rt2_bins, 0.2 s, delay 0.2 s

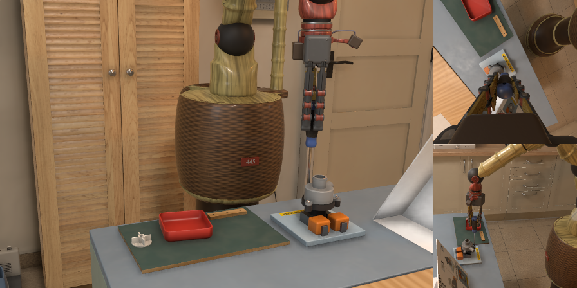R 634 -47 239, 0 2 -100, -92 40 1, 30. Base. Camera 1520 -568 445, -91 32 -26, 32 95 2

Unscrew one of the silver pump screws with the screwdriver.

0 129 127 128 128 128 204 214 128 128 128
